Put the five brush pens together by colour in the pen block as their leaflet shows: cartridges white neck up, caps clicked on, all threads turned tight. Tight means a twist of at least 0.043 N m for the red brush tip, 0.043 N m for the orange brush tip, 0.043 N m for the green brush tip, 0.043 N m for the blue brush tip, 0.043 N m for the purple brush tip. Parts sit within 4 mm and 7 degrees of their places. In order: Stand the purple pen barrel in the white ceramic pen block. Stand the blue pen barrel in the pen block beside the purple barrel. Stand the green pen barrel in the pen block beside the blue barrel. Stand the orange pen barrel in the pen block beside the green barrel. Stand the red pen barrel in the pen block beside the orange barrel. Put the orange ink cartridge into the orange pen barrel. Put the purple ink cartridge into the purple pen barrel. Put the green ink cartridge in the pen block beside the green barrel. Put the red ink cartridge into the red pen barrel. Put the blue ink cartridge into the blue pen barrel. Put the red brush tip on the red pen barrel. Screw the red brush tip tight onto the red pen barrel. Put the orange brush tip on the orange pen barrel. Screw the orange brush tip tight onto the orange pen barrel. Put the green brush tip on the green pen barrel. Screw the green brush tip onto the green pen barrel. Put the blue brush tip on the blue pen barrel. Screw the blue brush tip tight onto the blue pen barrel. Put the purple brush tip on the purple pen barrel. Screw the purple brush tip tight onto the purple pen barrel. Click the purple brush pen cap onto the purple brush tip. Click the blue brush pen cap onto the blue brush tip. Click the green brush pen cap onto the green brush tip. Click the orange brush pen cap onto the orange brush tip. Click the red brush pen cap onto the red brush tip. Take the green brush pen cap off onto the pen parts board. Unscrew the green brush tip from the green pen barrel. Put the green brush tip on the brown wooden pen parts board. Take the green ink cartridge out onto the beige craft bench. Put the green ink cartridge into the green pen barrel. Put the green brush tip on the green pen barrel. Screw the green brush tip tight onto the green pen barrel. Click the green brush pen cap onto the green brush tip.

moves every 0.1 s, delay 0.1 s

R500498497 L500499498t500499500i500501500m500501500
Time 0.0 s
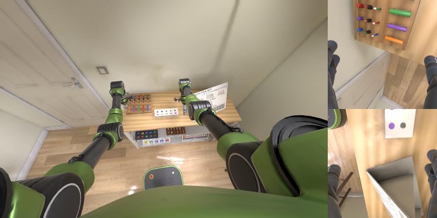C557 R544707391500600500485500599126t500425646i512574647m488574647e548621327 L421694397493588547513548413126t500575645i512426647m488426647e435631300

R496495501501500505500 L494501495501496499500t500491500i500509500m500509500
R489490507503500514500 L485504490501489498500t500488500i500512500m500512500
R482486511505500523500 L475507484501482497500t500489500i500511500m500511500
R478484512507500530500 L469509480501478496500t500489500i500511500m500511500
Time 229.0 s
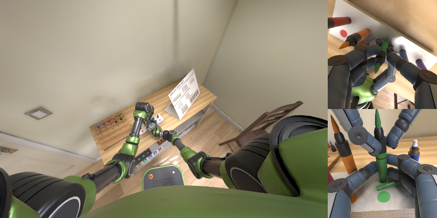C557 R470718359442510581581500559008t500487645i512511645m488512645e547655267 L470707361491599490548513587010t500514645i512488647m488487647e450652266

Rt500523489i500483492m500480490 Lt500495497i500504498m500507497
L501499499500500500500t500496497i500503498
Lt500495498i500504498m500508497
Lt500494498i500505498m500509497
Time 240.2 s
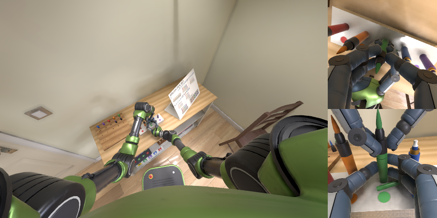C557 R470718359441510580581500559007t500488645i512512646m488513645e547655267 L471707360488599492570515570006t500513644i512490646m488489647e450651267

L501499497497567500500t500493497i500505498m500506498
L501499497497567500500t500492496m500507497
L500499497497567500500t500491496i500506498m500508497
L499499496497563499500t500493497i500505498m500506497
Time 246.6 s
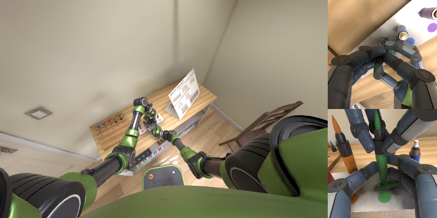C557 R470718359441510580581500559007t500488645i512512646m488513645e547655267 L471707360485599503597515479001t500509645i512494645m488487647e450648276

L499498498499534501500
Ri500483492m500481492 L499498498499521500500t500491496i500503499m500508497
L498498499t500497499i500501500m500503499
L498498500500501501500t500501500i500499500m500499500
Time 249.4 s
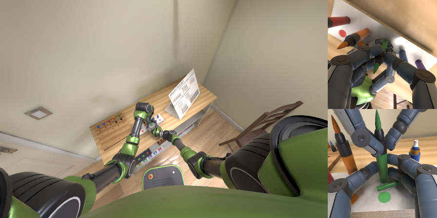C557 R470718359441510580581500559007t500488645i512512645m488513646e547655267 L471707361490599490555514583002t500509645i512493646m488487647e451652266

L502499497498559500500t500488495i500506498m500510496
L501499497498559500500i500505498
L501498497498553500500i500507497
L501499497498543499500
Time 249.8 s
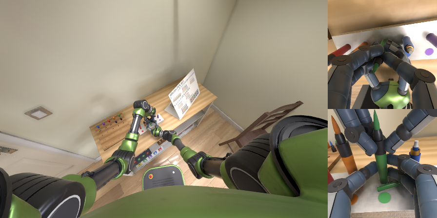C557 R470718359442510581581500559008t500487645i512511645m488512645e547655267 L471707360484599497595516527001t500509645i512493646m488488646e450650270

L500498498499527499500
hold
hold
Rt500525486i500484493m500484493
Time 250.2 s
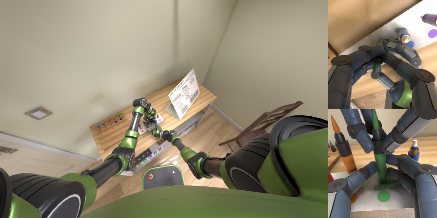C557 R470718359442510581581500559008t500486645i512511645m488511645e547655267 L471707360485599501599515497001t500508645i512493646m488488646e450649274

hold
L500499499500503501500
L500499499499517501500
L500499498499533501500
L500499497498544500500
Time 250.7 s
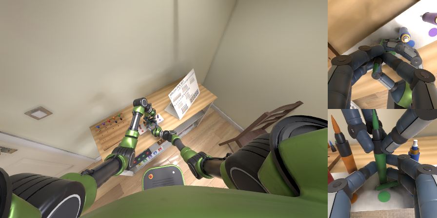C557 R470718359442510581581500558008t500486645i512511645m488511645e547655267 L471707360484599502598516491001t500509645i512493646m488488646e450649275

L499499497498545500500
L499498498498535500500
L500498498499522500500i500509496m500508497
L500498499499509500500t500494497i500505497m500504498
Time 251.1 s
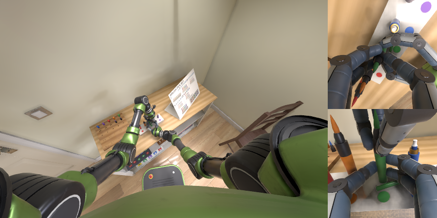C557 R470718359442510581581500558008t500486646i512511645m488511644e547655267 L471707359487599508581515444001t500509645i512491646m488489646e451646279

Rt500526485m500485494 L499498500500501500500t500504499i500497499m500497499
L499498501500496500500t500510500i500491500m500493500
L499498500500492500500t500511501i500491500m500491501
L500499500501477501500t500509501i500492500m500492501
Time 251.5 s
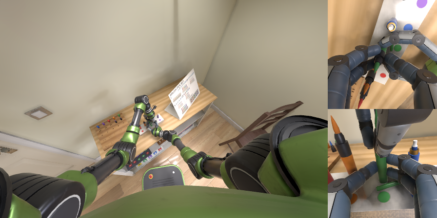C557 R470718359442510581581500559008t500487645i512512645m488512645e547655267 L471707359488599508578515439009t500513644i512488646m488487645e451646280

Rt500524487i500482492m500481491 L500500499501460500500t500504501i500497501m500497501
L501500500502449500500t500501500
L500499500502445500500t500499500
L501499500503445500500
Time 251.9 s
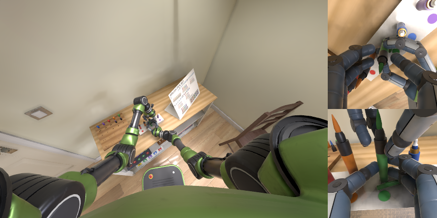C557 R470718359441510580581500559008t500488644i512513646m488513646e547655267 L470707360485599503596516476023t500521646i512481647m488480647e450648276

L500499500503444499500
L500500500503444499500
L500499500503444500500t500497500i500503500m500504500
L500500499502445500500t500497499i500504499m500503499
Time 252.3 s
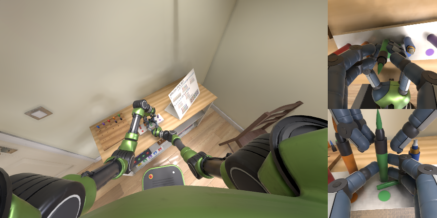C557 R470718359441510580581500559008t500488644i512513646m488513646e547655267 L470707360485599496592515536022t500520645i512481647m488481647e450650270

L500499500503448500500t500497500i500504500m500503500
L500499501502461500500t500496500i500506500m500505500
L501499501502477500500
Lt500496500i500506500m500505500
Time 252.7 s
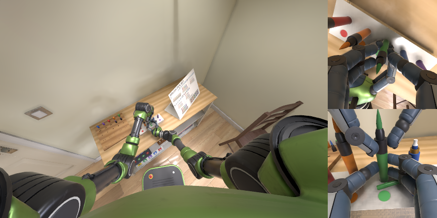C557 R470718359441510580581500559008t500488644i512513646m488513646e547655267 L470707360491599489544514589014t500517645i512486647m488485647e450652266

Rt500523488i500481492 Lt500496501i500506500m500501500
Lt500496500i500506499
L501499499500500500500t500499500i500503499m500502499
Lt500496498i500504498m500507498
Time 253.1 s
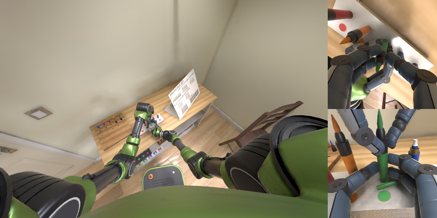C557 R470718359441510580581500559008t500488644i512513646m488513646e547655267 L470707361492599490537513592006t500512646i512492647m488486647e451652266

L501500499500502500500t500492496i500506497m500510496
L501500499499513500500
L501499498499526500500t500492497m500509497
L501499498498541500500t500492497i500505498
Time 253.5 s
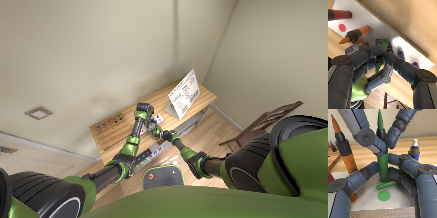C557 R470718359441510580581500559008t500488644i512513646m488513646e547655267 L471707361491599489541513590003t500511645i512493646m488488646e451652266

L501499497498552500500
L502499497498558500500t500491496i500506498m500509497
L501499497498559500500t500489495i500508497m500510496
L501499498498552499500t500488495i500510496
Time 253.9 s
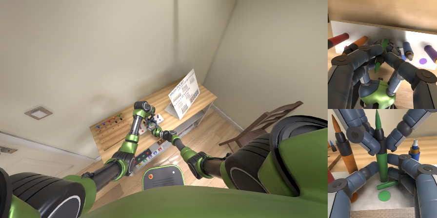C557 R470718359442510581581500559008t500488644i512513646m488513646e547655267 L471707360485599494584516551003t500511645i512492647m488490646e450651269

L501499498498542499500i500511495
L501499499499526499500t500489495m500507497
L500499499m500508496
L500499499500504500500
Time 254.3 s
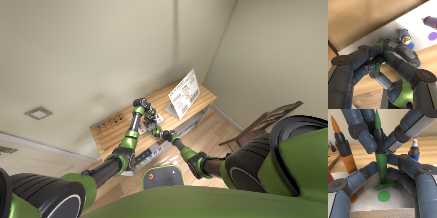C557 R470718359442510581581500559008t500487645i512512646m488512645e547655267 L471707360485599501599515500001t500510644i512492647m488491646e450649274

Rm500483493
hold
L500499499500503500500
L499499499499516500500
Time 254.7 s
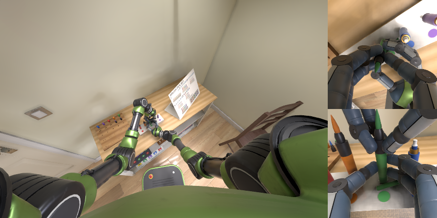C557 R470718359442510581581500558008t500487645i512512646m488512645e547655267 L471707360485599501599515496001t500510644i512492647m488491646e450649274

L499499498499532500500
L499499498498543501500
L499499497498545501500
L500498498498535500500m500503499
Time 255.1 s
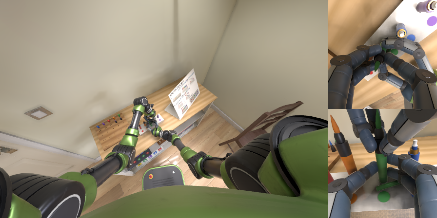C557 R470718359442510581581500558008t500487645i512512646m488512645e547655267 L471707360485599504595515472001t500510644i512490647m488494645e450647277

Rt500519491i500486494m500487495 L500498498499522500500t500492497i500511496m500501500
Rt500507497i500495498m500496498 L500498498499511500500t500497499i500504498m500499500
Rt500499500i500501500m500501500 Lt500501500i500501500m500498501
Rt500498500i500502500m500502500 Lt500502500i500500499m500495501
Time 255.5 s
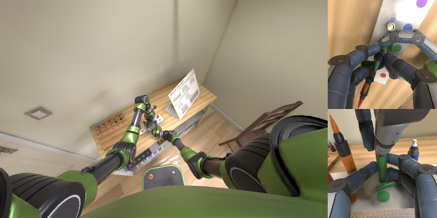C557 R470718359442510581581500558009t500487645i512513646m488512645e547655267 L471707359487599508576515437001t500510645i512488648m488497643e451646280

Rt500497500i500503500m500503500 Lt500503500i500499499m500494501
Rt500496500i500503500m500503500 Lt500504500i500498499m500493501
Rm500503500 Lt500505500i500495498m500489502
Rm500501500 Lm500487503
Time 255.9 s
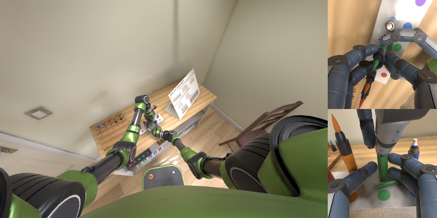C557 R471718359441510580581500559016t500483645i512517646m488515645e547655267 L471707359487599508575515436008t500514645i512484648m488494644e451646280

Rt500498500i500501500m500501501 Lt500503501m500486503
Ri500501500m500502501 Li500501499m500489503
Ri500501500 L500499499500498500500i500501500m500498501
Ri500501500 L500496499500489500500i500502500m500503500
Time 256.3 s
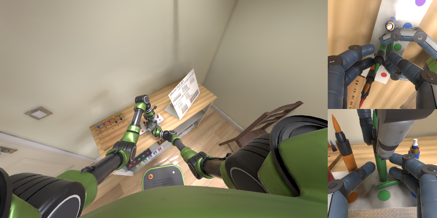C557 R470718359441510580581500559021t500480645i512518646m488518646e547655267 L471707359487599508575515436021t500518645i512481646m488479647e451646280

R501499498 L500493500501479500500
R506498491m500501500 L500491500501471500500
R513497485 L501489499500471500500t500503500i500497501m500498500
R523497488 L500483498500480500500
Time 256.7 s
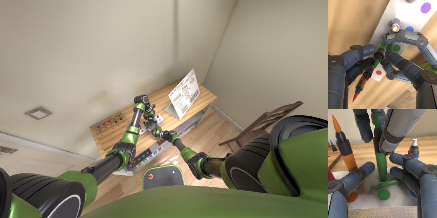C557 R471718358441510580581500559022t500480645i512519646m488519646e548655265 L471705359486599505587515454019t500518646i512482646m488482647e451647279

R531497497 L499477499500490500500i500497500
R530498508 L490472501501495500500
R524500514 L480473504500494500500
R514500512 L465482506500487499500
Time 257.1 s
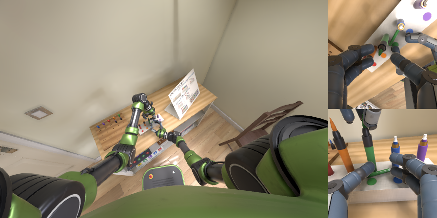C557 R480717356441510580581500559022t500480645i512519646m488519646e551656260 L470698360485599503595515471024t500521646i512480647m488480647e450647278

L455493508501480499500
L448504508501472499500
L447508509502467499500
L449510508502464499500
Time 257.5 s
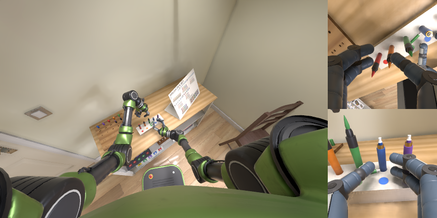C557 R484717359441510580581500559022t500480645i512519646m488519646e551656262 L455694362486599500599514493025t500521646i512479647m488479647e445647277

L452511508502463499500
L454512508501463499500
L455513508501463499500
L455513508502463500500
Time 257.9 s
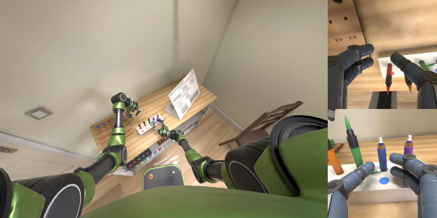C557 R484717359441510580581500559022t500480645i512519646m488519646e552656262 L437698366489599495592512538025t500521646i512479647m488479647e439648276

L454513507502462500500
L452514507502462500500
L451515508502463499500
L451517508502467500500
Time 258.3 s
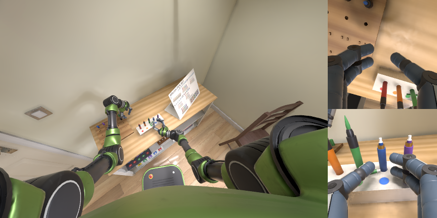C557 R484717359441510580581500559022t500480645i512519646m488519646e552656262 L420704369494599492563510577025t500521646i512479647m488479647e435648276

L455519508502472500500
L466522505502479500500
L478522503501485500500
L490516501
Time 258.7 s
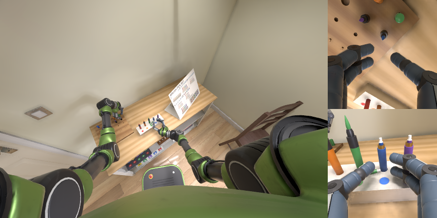C557 R484717359441510580581500559022t500480645i512519646m488519646e552656262 L404711372498600492531508595025t500521646i512479647m488479647e430645279

hold
hold
L501499499501500501500
hold
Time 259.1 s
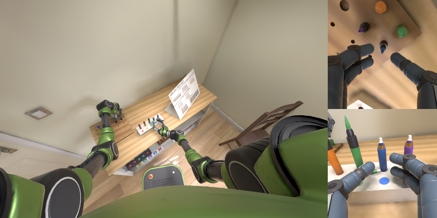C557 R484717359441510580581500559022t500480645i512519646m488519646e552656262 L401715372499600492525508597025t500521646i512479647m488479647e429645280

L501499499
R500499500 L501500499
R497500505 L501509500
R493500509500500499500 L501518500
